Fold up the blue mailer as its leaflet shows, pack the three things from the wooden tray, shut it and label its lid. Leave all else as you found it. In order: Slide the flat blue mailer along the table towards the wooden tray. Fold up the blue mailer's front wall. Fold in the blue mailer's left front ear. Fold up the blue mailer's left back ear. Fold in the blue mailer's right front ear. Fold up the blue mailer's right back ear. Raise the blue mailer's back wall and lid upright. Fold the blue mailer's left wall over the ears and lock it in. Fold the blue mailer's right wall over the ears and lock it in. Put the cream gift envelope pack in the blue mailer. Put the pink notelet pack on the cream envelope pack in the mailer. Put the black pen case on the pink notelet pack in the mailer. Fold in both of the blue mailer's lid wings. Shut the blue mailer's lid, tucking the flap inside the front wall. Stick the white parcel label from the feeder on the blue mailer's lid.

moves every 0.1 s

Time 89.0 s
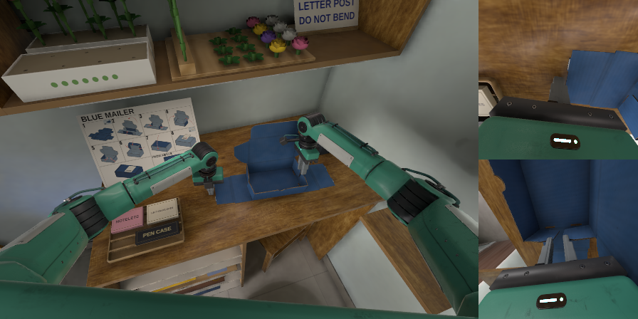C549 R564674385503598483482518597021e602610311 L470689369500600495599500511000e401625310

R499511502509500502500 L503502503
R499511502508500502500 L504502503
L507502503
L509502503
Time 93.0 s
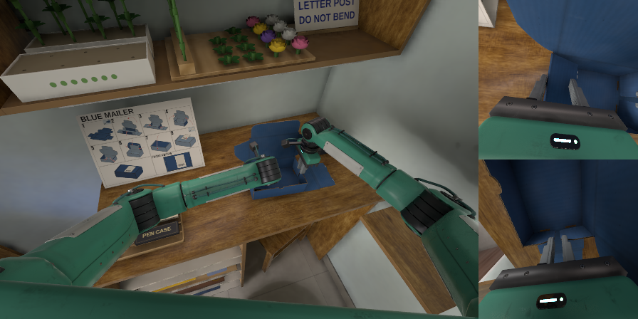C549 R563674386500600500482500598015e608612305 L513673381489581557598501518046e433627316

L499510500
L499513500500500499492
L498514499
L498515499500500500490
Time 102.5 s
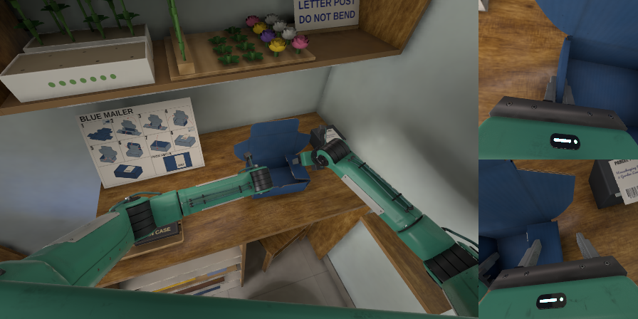C549 R564666391490582556598500517074e617628280 L509685380489583555598502518009e430631312

R484518496
R486514496500500500474
R487509497
R488506497500500500497
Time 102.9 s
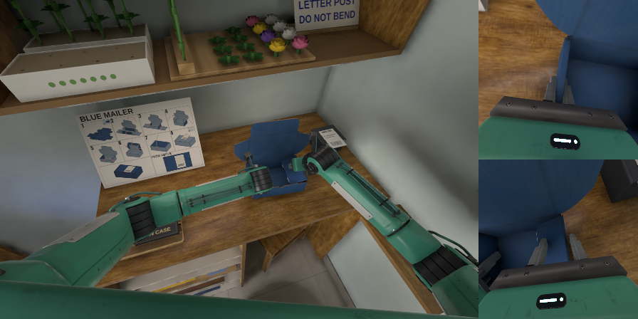C549 R559672390490582556598500517046e613631280 L509685380489583555598501518009e430631312

R493505498
R498507499500500500495
R499510499
R499513498500500500492
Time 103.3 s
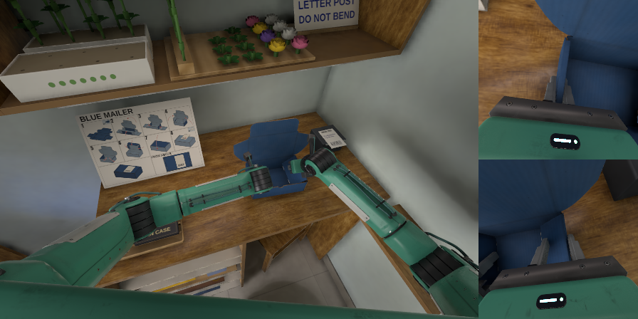C549 R558674390490582557599500517040e612632279 L508685380489583555598502518009e430631312

R500514499
R499516499499499501490
R501514499499499501489
R501514499500500500495
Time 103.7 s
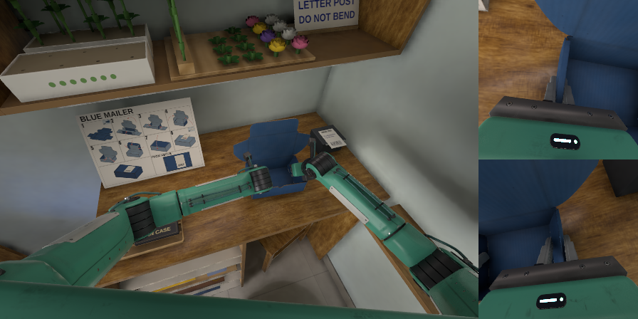C549 R560680390490582557598500518022e612633279 L508685380489583555598502518009e430631312

R502511499500500498493
R503509500500500496492
R504509500500500494500
R504508500500501494492
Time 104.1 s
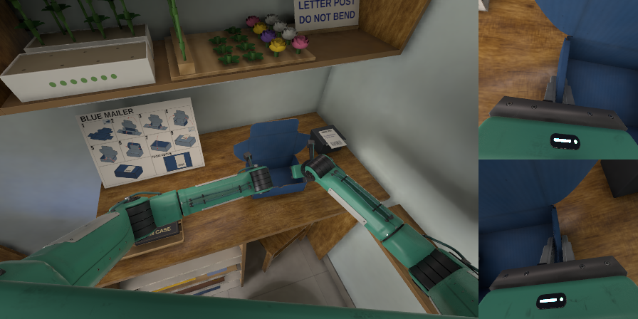C549 R562682391494581558598494518012e611633279 L508685380489583555598502518009e430631312

R504506500500501496492
R502506499
R502509499500501497500
R502514499
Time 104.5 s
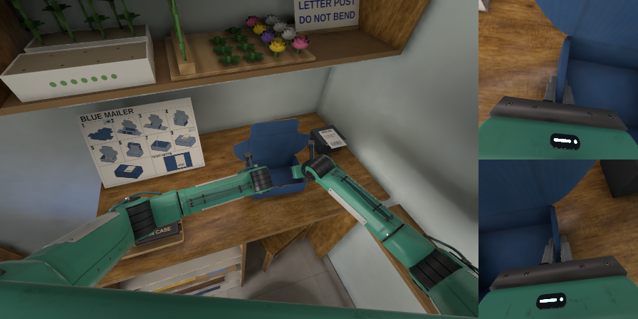C549 R562682391494581558598494518010e612633279 L508685380489583555598501518009e431631312

R503518499
R503521499500501496508
R503523499
R503520499499501496500
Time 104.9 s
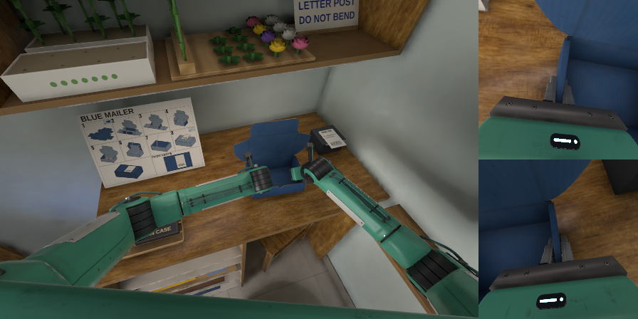C549 R562685391495581558598493518012e611634279 L509685381489583555598501518009e431631313

R503518499500501498505
R503515500
R502508500
R502503500501500497513
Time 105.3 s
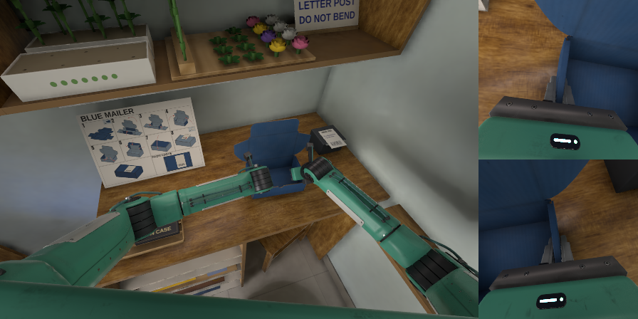C549 R562686391495582557598494518011e610634279 L509685380489583555598501518009e431631312

R502501500
R501501500
hold
hold
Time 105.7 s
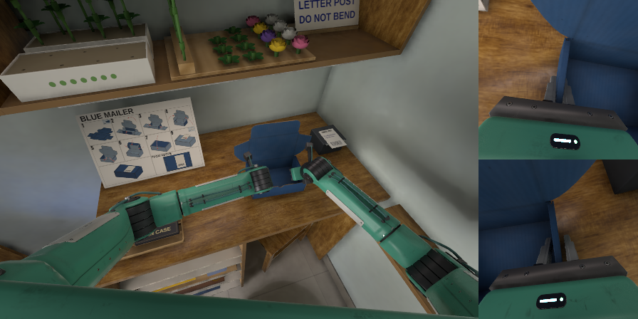C549 R562685391497582557598492518024e610634279 L508685380489583555598501518009e430631312

hold
R499489496500500503500 L500491499502500501515e500495504
R499475493500500507500 L500479497502500501517
R502460489500499505500 L500464492
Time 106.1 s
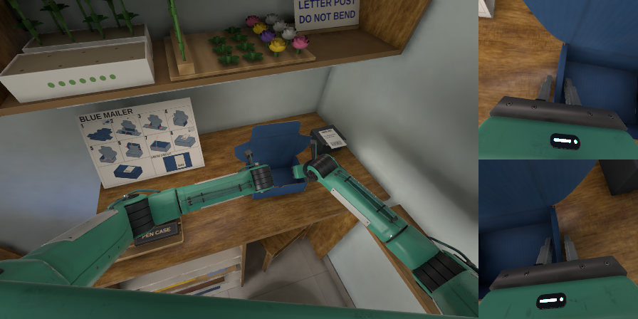C550 R562679388492582556598498518024e612633276 L508680378488582556598502518026e429629312

R502453485500497502503e522485498 L497455485500502501505
R504459489500491500500 L487458482498507502500
R505473496500485500500 L477469484495512503506e467486506
R505484502500482500500 L470481488494515503500e461485504
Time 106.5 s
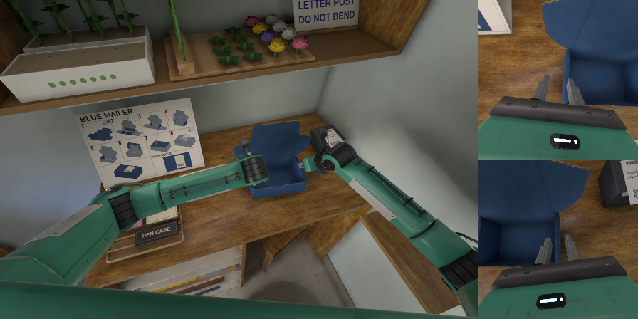C549 R564664385482582554594498534027e622626277 L502663372493584553600505505037e420625315

R505491504500481500500 L467490490493516504505
R506493504500481499500 L466496489493517504500
R506493504500481499500 L466499488493517504506
R506493503499481500500 L466502487493516504500
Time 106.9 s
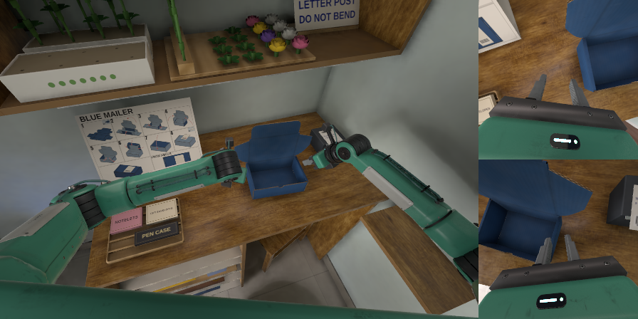C550 R567661387468582546580498560027e627619278 L488662367500589545597511478048e402620313

R506493503499481500503 L466504487493516504505
R506494503500481500500 L466505488493517504500e465483492
R506494503500481499500 L466506488493517504506e466482491
R507493503500482499500 L467505487493516504500e469484490
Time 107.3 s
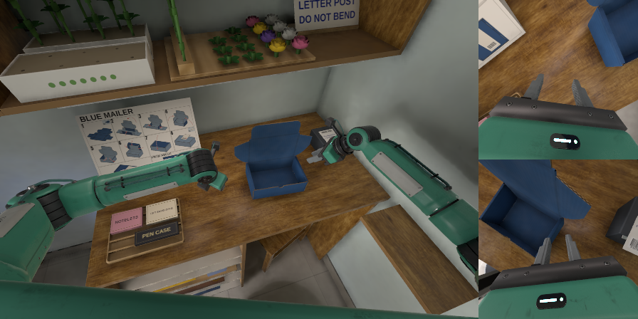C550 R570658389456583535560498580030e629614282 L473665362505594535587513453059e386613309

R507493502500481500500 L466505487493516504506e471484489
R507493502500481500500 L466505488493516504500
R507494503500481499500 L466505488493516504505
R507494503499482499500 L466505488494516504500
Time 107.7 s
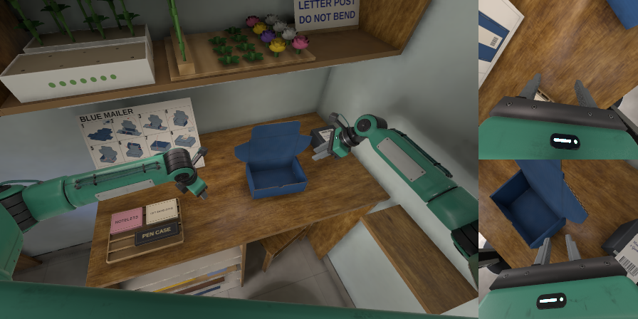C550 R574656391448583520535499594030e627611288 L458667357506597523572512432070e373606304

R507493502499482499503 L466505488494516504506
R508493502500481499500 L466505487493517504500
R509494502500481499500 L465505487493517504505
R508494502500482500500 L465503488493516504500
